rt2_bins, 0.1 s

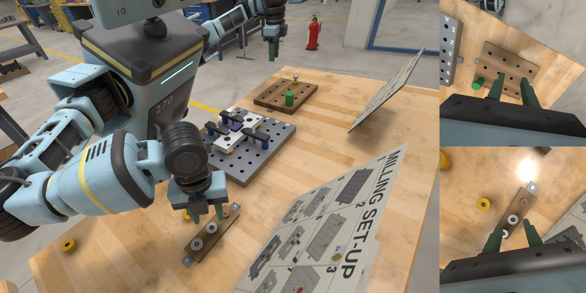R 475 -338 70, 0 1 -100, 83 56 1, 44. L 379 343 168, -1 0 -100, -2 100 0, 34. Base. Camera 691 -524 508, -46 60 -65, 85 50 -15

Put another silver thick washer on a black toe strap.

0 128 127 123 128 128 128 154 128 128 128 128 128 128 176 128 128 128
